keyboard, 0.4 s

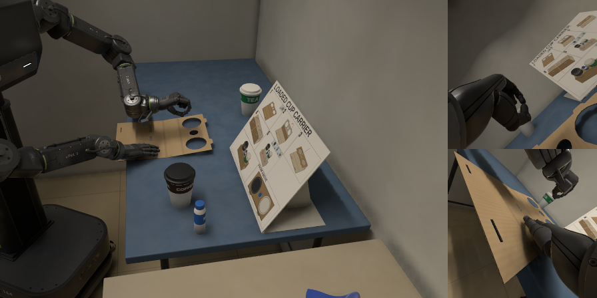R -278 820 1061, 17 97 16, 69 -24 68, 25, tips 47 87 63, 23 120 82, 4 129 85, -15 122 82, -33 102 73. L -100 678 1202, 81 57 13, -57 82 1, 0, tips 15 -30 91, 16 -43 92, 5 -37 62, -8 -34 55, -18 -33 50. Base. Camera 1550, 2 57 82, 100 -4 0

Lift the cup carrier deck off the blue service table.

R> d1 r4 i1 l1 x16 ring 0 1 -1 L> thumb 0 -7 -2 index 1 4 -2
